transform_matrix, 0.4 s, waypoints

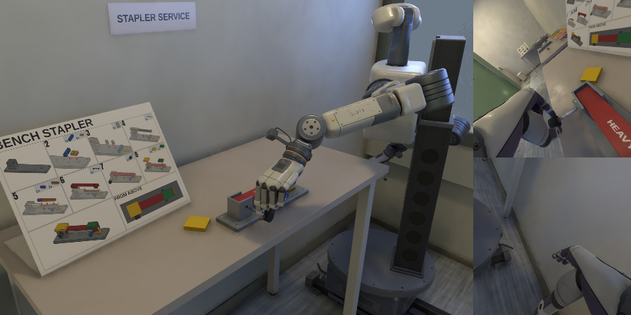R 101 -380 462, 0 0 -100, 97 26 0, 96, tips 15 -12 123, 21 106 124, 4 106 125, -13 107 122, -28 104 102. L 244 827 857, 5 17 -98, -34 -92 -18, 11, tips 16 -28 125, 15 -62 126, 7 -45 62, -10 -43 56, -22 -41 51. Base. Camera -40 1607 1339, 39 -84 -38, -91 -42 0
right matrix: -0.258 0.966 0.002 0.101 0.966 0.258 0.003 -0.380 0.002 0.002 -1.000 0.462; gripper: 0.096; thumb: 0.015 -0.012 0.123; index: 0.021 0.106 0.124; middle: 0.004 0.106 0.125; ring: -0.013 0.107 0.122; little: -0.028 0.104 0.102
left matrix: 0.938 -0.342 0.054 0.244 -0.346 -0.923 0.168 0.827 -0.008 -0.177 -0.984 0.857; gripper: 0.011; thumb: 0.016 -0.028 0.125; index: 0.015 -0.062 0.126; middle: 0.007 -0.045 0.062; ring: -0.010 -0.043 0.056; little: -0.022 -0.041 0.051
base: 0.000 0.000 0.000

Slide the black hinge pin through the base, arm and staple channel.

left matrix: 0.941 -0.329 0.080 0.252 -0.338 -0.928 0.159 0.825 0.022 -0.177 -0.984 0.854; gripper: 0.000; thumb: 0.017 -0.043 0.120; index: 0.017 -0.050 0.121; middle: 0.007 -0.044 0.063; little: -0.021 -0.041 0.051
